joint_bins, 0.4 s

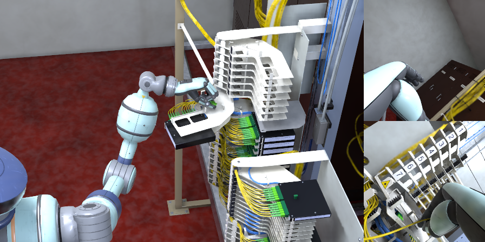R joints 61 13 21 94 -81 -87 6, 453 -628 1106, -32 -60 -73, 9 -79 61, 0, tips 8 46 122, 18 45 123, 6 43 74, -10 40 66. L joints 41 35 -10 131 -127 49 -83, 513 113 1167, 21 -98 5, -96 -22 -20, 96, tips 15 12 123, 21 -106 124, 4 -106 125, -13 -107 122. Torso joints 275. Camera -992 -296 2306, 75 -12 -65, -15 -99 1

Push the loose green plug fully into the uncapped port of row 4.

128 129 128 127 128 129 129 12 128 127 128 128 130 128 128 128 128 128 128 128 128 128 128 128 128 128 128 255 128 128 128 128 128 128 128 128 128 128 128 128 128
